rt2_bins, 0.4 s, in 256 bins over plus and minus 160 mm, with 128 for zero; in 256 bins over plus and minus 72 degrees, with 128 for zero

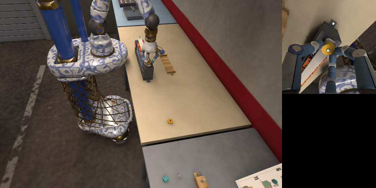R 334 -181 991, 0 1 -100, -100 -7 0, 26, tips 0 -22 147, 5 19 143, -12 18 146. Base. Camera 115 -961 1607, 15 64 -75, 98 -19 3

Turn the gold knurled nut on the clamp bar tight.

0 128 128 128 128 128 128 185 128 123 127 139 131 130 120 130 128 128 128 128
